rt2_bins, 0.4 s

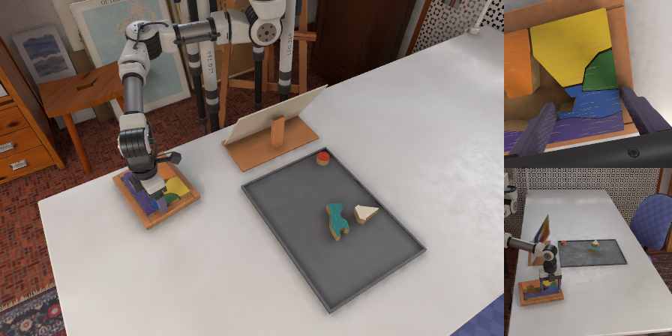R 554 -461 38, 0 0 -100, 96 28 0, 80. Base. Camera 1191 -417 852, -60 24 -77, 38 93 -1

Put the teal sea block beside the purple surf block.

0 132 135 150 128 128 120 69 128 128 128
